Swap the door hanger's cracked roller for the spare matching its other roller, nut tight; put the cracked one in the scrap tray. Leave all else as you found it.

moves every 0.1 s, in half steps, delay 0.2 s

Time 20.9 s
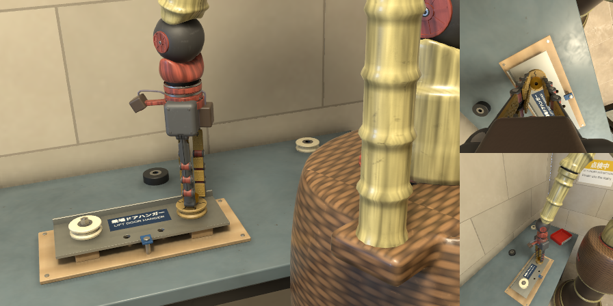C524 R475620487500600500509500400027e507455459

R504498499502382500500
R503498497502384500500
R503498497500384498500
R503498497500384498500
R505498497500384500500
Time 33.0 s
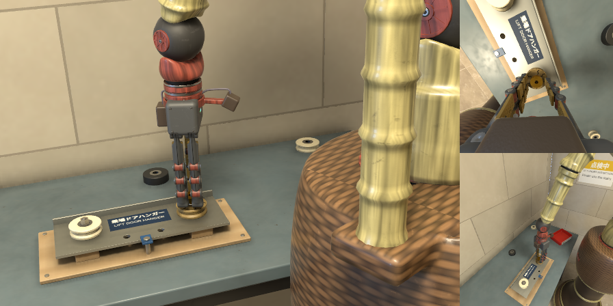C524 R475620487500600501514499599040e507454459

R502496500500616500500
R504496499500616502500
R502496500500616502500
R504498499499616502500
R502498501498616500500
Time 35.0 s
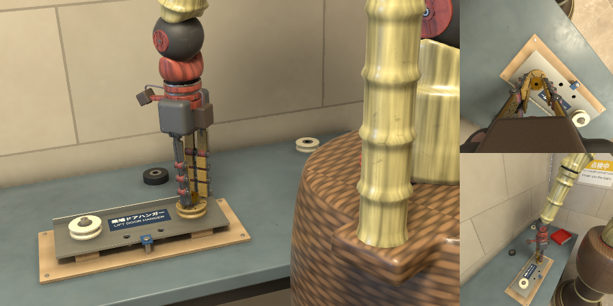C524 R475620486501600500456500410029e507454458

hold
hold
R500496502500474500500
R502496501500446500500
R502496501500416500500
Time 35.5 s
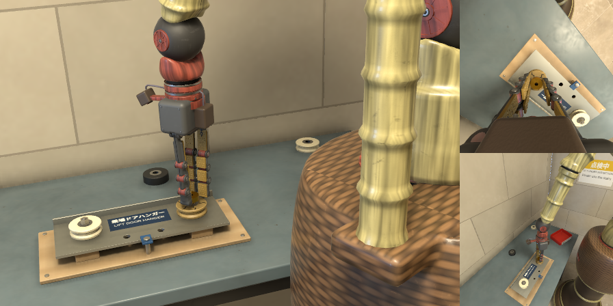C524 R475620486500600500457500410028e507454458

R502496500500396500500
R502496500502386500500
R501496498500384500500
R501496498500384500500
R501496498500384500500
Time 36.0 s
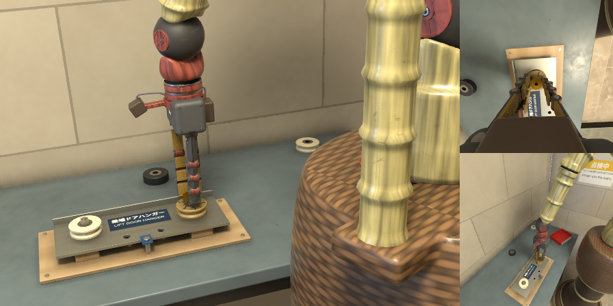C524 R475620487501600500538500407028e507454458

R503498495500384500500
R503498495500384500500
R505498495500382498500
R505498495500382498500
R507498494500384498500
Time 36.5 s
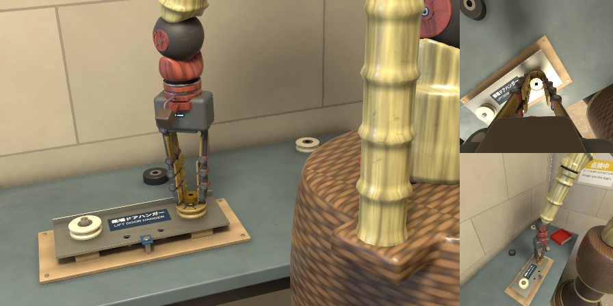C524 R475620487500600501599500485028e507454458

R507498494500384498500
R509498494499384496500
R509498494499384496500
R509498496501384496500
R511498495501384498500
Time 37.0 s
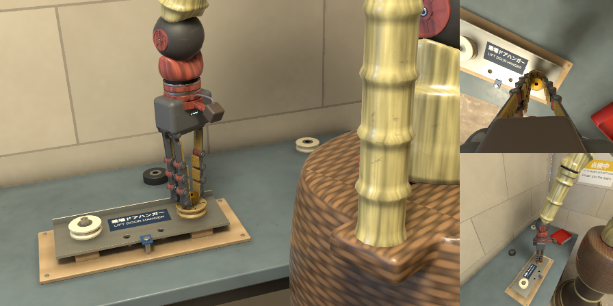C524 R474620487499600500563500578028e507454458

R512498497501384498500
R512498497501384498500
R512498499501384496500
R510498499501384498500
R511498501501384498500
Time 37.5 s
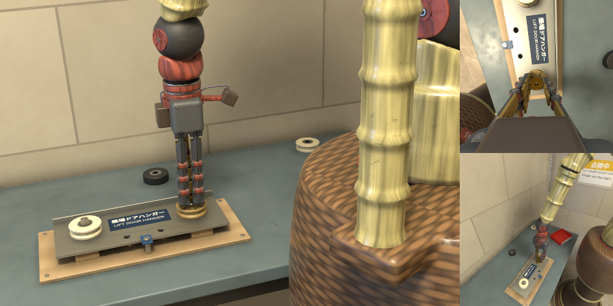C524 R474619486499600500456500590028e507454459

R511498501501384498500
R509498502503382497500
R509498502503382497500
R507498502502384500500
R507498504502390500511
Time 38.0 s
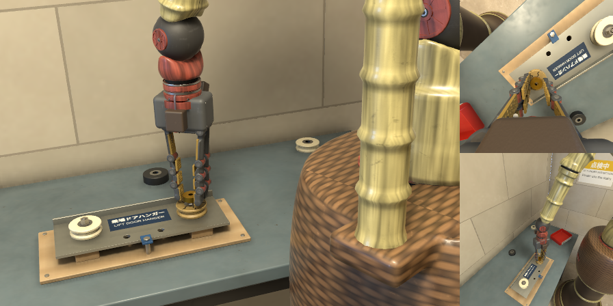C524 R474619486500600500402500518028e507454459

R505498505502414500500
R505498503502444500500
R505496503502474500500
hold
Re482500509
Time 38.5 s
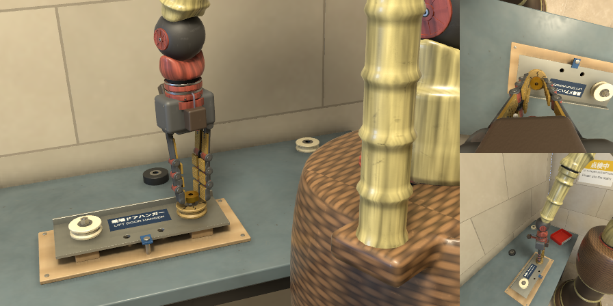C524 R475619487500600499416499446031e507454459

hold
R501498498
hold
hold
hold
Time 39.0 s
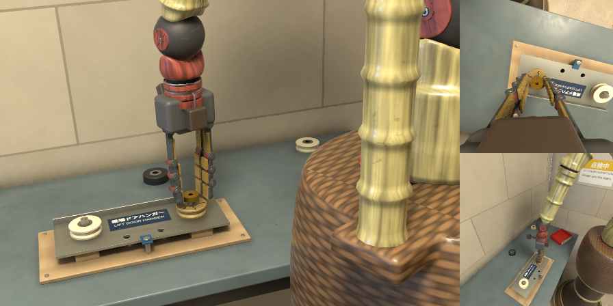C524 R475619487500600500416500445039e507453459

R504498499500524500500
R502498500500554500500
R502496500500584500500
R502496501500604500500
R504496499500614500500
R504498499500616502500
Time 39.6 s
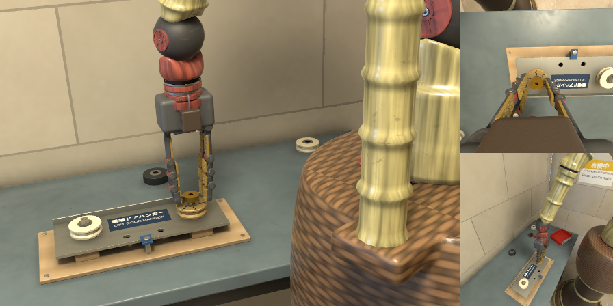C524 R475619487500600500401500485039e506453459

R504498499500616502500
R504498501500616502500
R502496501500616500500
R502496500498616500500
R502496500499616502500
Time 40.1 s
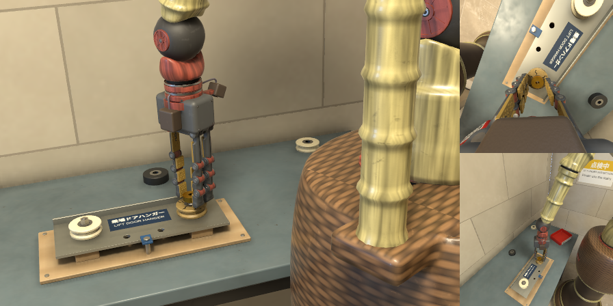C524 R475620487500600500429500571039e507454459

R502496500500616502500
R502496500500616500500
R502496500500616500500
R504498501499616502500
R504498499499616502500
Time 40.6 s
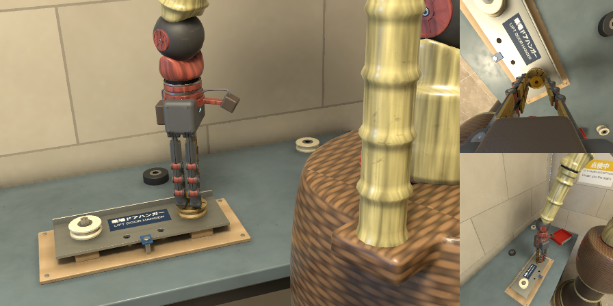C524 R475619487500600500525500597039e507454459

R504496499500616500500
R502496500500616500500
R502496500500616502500
R502498500500618502500
R504498499498616500500
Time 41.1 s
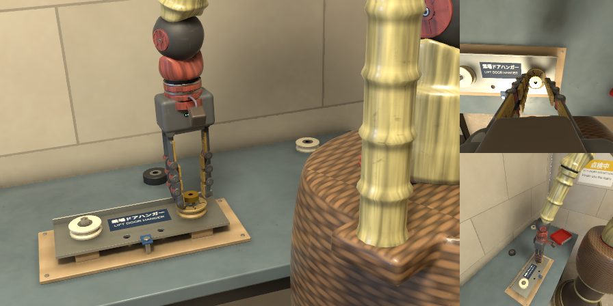C524 R475619487501600500596499528039e507454458

R504498499498616500500
R502496501500616502500
R502496500500616502500
R504496499500616502500
R504498499500616500500
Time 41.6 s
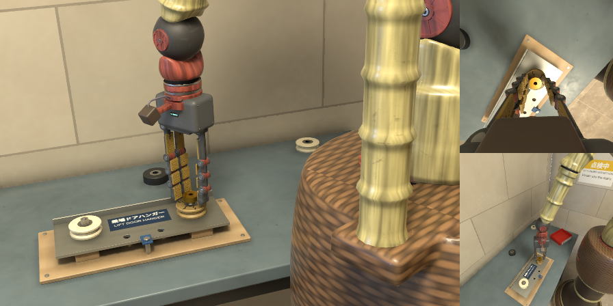C524 R475619487500600500565500424039e507454458

R502498500500616500500
R502498500500612502460
R502496500500586502500
R502496500500556502500
R502498501500526500500
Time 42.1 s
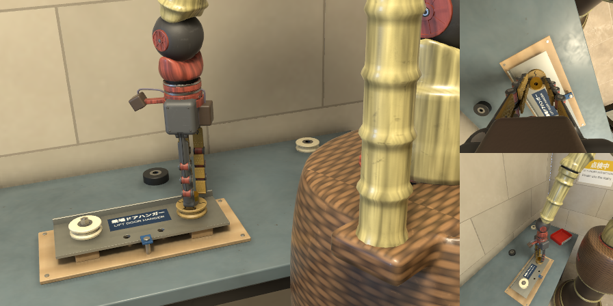C524 R475620487500600500479501402039e507454458

hold
hold
hold
hold
hold
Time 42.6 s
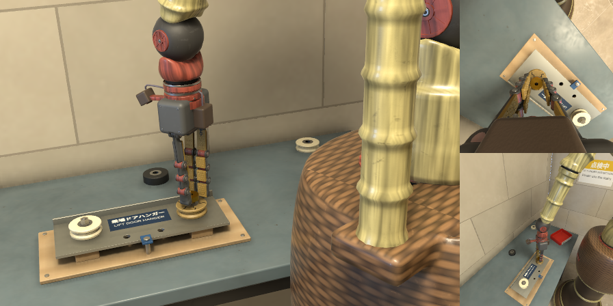C524 R475620487501600500455501411027e507454458

R502496501500476500500
R502496501500448500500
R502496501500418500500
R502496500500396500500
R502496500500386500500
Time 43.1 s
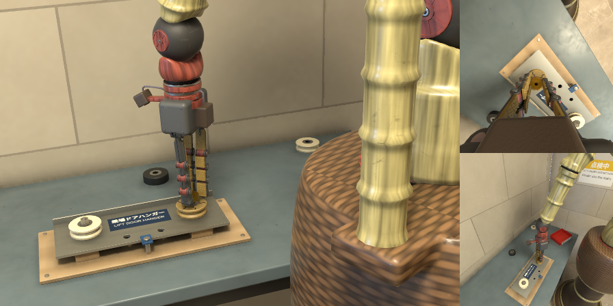C524 R475620487500600500477500403027e507454458

R502496500500386500500
R503496497500386500500
R503496497500386500500
R503496497500386498500
R503496495501386498500
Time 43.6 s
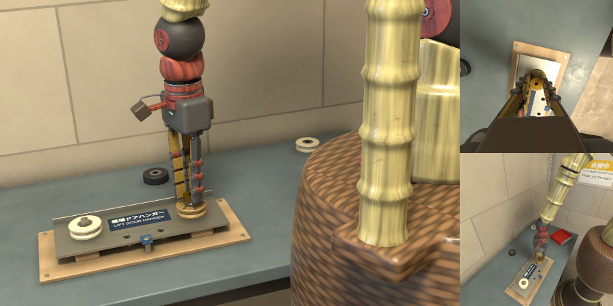C524 R475620487500600500562500422027e507454458

R505496495502386500500
R505496495500386498500
R507496494498386499500
R507498494500386498500
R507498496500386498500
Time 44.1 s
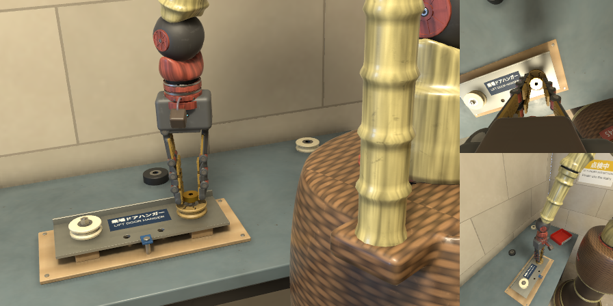C524 R474620487500600501598500521027e507454458

R509498496499386496500
R509498496499386496500
R509498496501386496500
R510498498501386498500
R510498498501386498500
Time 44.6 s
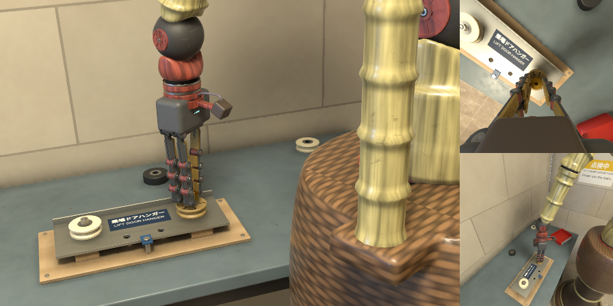C524 R474619487499600500543500591027e507454458

R510498498501386498500
R510498499501390498500
R508494500501416496500
R508490500501446498500
R508490500500474498500
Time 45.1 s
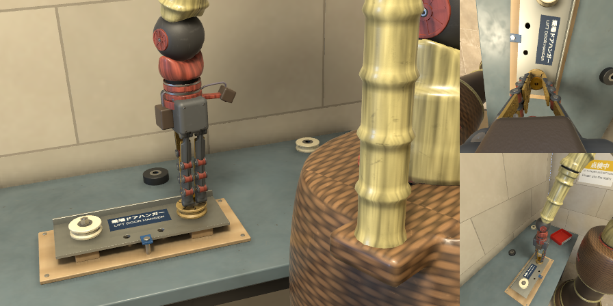C524 R474619486499600500439499580026e507454458

R508492500500490498500
hold
hold
hold
R502498500
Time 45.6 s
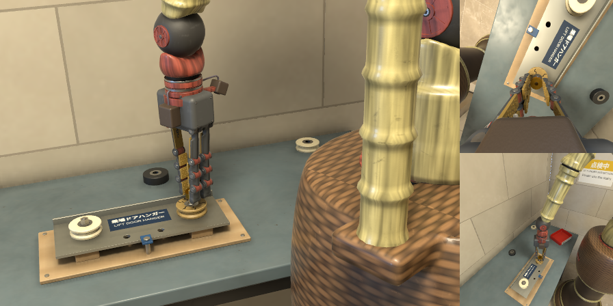C524 R475618487500600500426500568027e508453458

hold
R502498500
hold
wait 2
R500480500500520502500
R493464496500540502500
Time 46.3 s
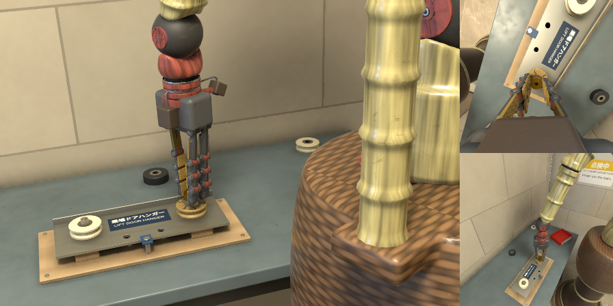C524 R475618486501600500427500568027e507453458

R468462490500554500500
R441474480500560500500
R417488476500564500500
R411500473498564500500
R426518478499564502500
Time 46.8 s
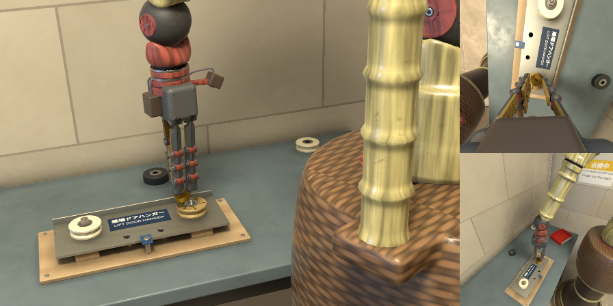C524 R468613484500600501454500589028e507450454

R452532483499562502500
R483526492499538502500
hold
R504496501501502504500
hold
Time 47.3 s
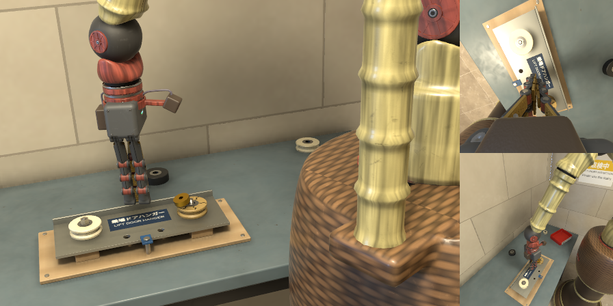C524 R452618480502600500503500600000e496457452

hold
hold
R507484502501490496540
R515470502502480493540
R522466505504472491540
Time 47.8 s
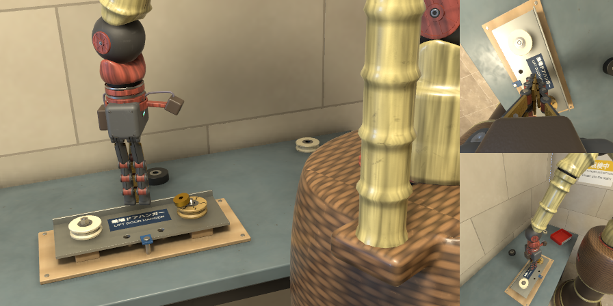C524 R452618480500600500503500600000e497456452

R528474503505470488540
R528484505505470486540
R527488508505470486540
R529494509502468485540
R531496507502468485536
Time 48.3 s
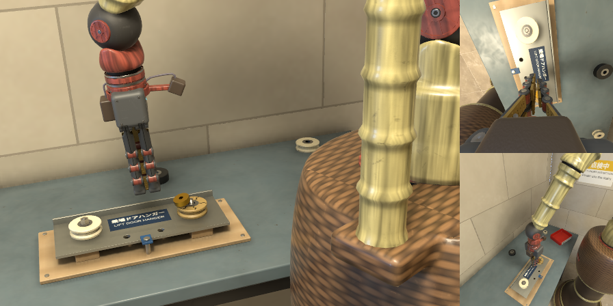C524 R457612481508600504481497598006e498453449

R533498506500470485500
R533498506500470485500
R531500507501472487500
R526500506501476487500
R517498504500486492500
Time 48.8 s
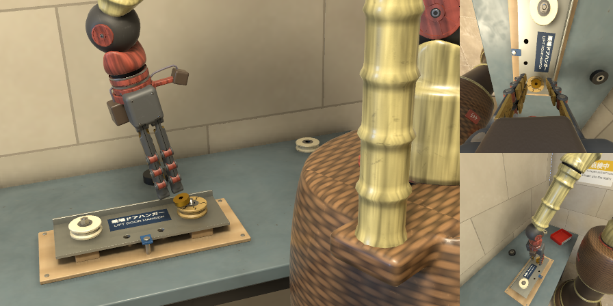C524 R465612483520598510452501588050e498453449

R509496502501494498500
hold
R504498499500500500500
R504498499
hold
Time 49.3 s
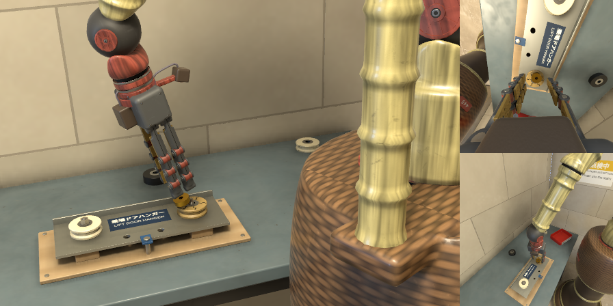C524 R467612484523597512444503583050e497453449

hold
hold
hold
R504496499
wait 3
R507514502500500500492
R512530505
R514538507
